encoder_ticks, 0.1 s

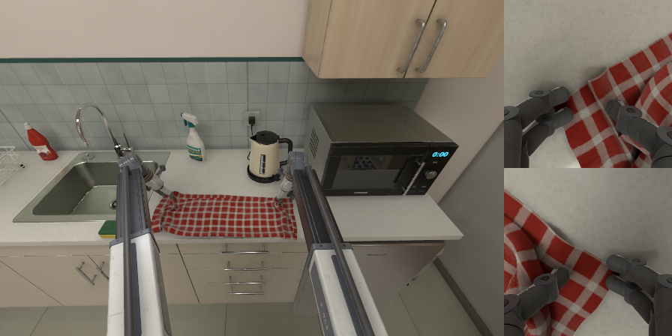R joints -10 88 266 4 -81 55, 751 -25 19, 11 9 -99, 70 -71 1, 36, tips 0 -27 146, 12 26 147, -12 26 147. L joints 35 87 276 22 -82 29, 685 508 23, 27 -25 -93, -42 -90 12, 34, tips 0 27 146, 12 -26 147, -12 -22 146. Torso joints 691. Camera 45 14 763, 76 13 -63, 16 -99 0
1930,3044,266,2092,1130,2675,36,0,-27,146,12,26,147,-12,26,147,2448,3034,276,2293,1110,2380,34,0,27,146,12,-26,147,-12,-22,146,691

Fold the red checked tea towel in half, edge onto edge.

1930,3043,267,2093,1130,2675,37,0,-27,146,12,26,146,-12,26,147,2450,3031,272,2286,1127,2372,40,0,27,145,12,-26,147,-12,-33,149,691
